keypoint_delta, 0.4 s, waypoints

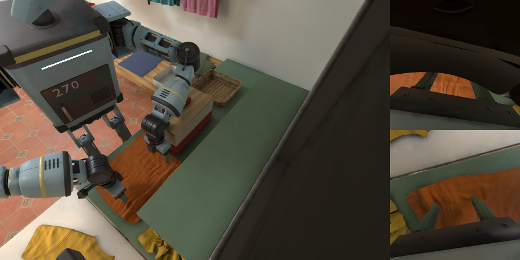R -298 770 297, 1 100 0, -79 1 61, 76. L -149 770 477, 0 100 -1, 80 0 -60, 75. Base. Camera 817, 1 78 63, 100 -1 0

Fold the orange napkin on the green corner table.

R487522509498501502498499502 L487522509498501502498499502 B500500500
